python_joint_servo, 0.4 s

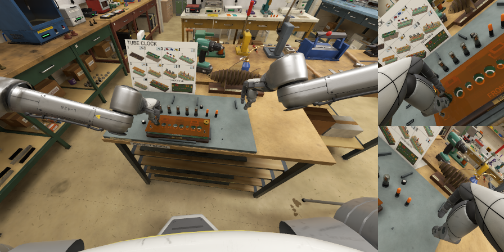R joints 110 83 -126 137 43 -50 96, 567 -281 167, 0 0 -100, 100 -1 0, 10, tips 15 32 134, 17 70 135, 7 47 80, -11 43 71. L joints 85 61 -102 134 34 -63 98, 566 115 94, 1 -1 -100, -97 23 -1, 4, tips 16 -36 134, 18 -65 135, 7 -48 68, -12 -47 60. Torso joints 721. Base. Head -4 50. Camera 132 -6 556, 64 -5 -77, -7 -100 0
right.servo_j([1.916, 1.451, -2.198, 2.393, 0.753, -0.876, 1.676])
right.gripper.move(0.010)
right.move_thumb(0.015, 0.032, 0.134)
right.move_index(0.017, 0.070, 0.135)
right.move_middle(0.007, 0.047, 0.080)
right.move_ring(-0.011, 0.043, 0.071)
left.servo_j([1.484, 1.061, -1.778, 2.333, 0.589, -1.094, 1.708])
left.gripper.move(0.004)
left.move_thumb(0.016, -0.036, 0.134)
left.move_index(0.018, -0.065, 0.135)
left.move_middle(0.007, -0.048, 0.068)
left.move_ring(-0.012, -0.047, 0.060)
torso.move(0.721)
base.move(0.000, 0.000, 0.000)
head.move(-0.071, 0.868)

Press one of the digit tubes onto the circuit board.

right.servo_j([1.915, 1.446, -2.197, 2.386, 0.757, -0.873, 1.674])
right.gripper.move(0.011)
right.move_thumb(0.015, 0.031, 0.134)
right.move_index(0.016, 0.070, 0.135)
right.move_middle(0.006, 0.047, 0.080)
left.servo_j([1.440, 1.041, -1.785, 2.304, 0.543, -1.084, 1.710])
left.gripper.move(0.000)
left.move_thumb(0.020, -0.069, 0.118)
left.move_index(0.023, -0.032, 0.118)
